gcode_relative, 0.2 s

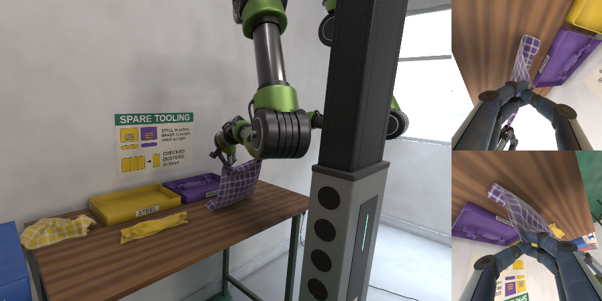R 344 -128 1074, 31 53 -79, -80 60 9, 0, tips 0 -2 141, 12 4 144, -12 2 143. L 345 74 1069, 39 -41 -83, 92 19 34, 0, tips 0 -1 141, 12 -5 147, -12 0 145. Base. Camera -430 777 1344, 73 -66 -21, -66 -75 4

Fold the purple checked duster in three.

T1 G91 G1 X-20.6 Y-0.1 Z-18.7 A0.0 B2.6 C-0.1 S0.0
T2 G91 G1 X-21.1 Y-0.3 Z-19.3 A-0.3 B3.1 C0.1 S0.0
